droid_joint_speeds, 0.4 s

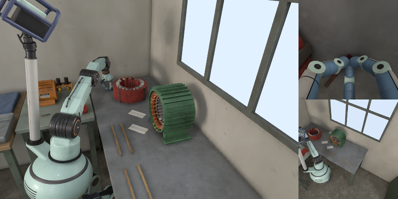R joints -33 58 31 -13 76 -41, 602 361 15, 14 -3 -99, 26 97 0, 0, tips 0 -7 146, 7 6 145, -5 6 146. Torso joints 143. Base. Camera -467 -828 810, 70 51 -50, 60 -80 2

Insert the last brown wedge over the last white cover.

[-0.01, -0.02, -0.11, 0.00, 0.13, -0.02, 1.00, 0.000, 0.000, 0.000, 0.000, 0.000, 0.000, 0.000, 0.000, 0.000, 0.000, 0.000, 0.000, 0.000]
